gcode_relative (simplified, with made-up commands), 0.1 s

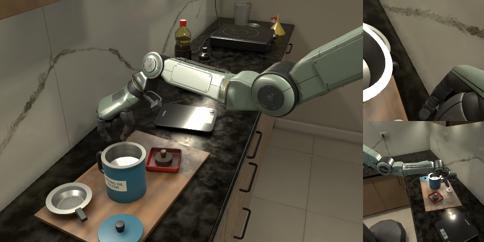R 725 -393 98, 7 -15 -99, 99 14 5, 13, tips 20 34 148, 21 78 150, 8 53 90, -13 49 80. Camera 546 482 680, -2 -86 -52, -100 2 0

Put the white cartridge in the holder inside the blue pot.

G91 G1 X-0.1 Y-0.1 Z-8.9
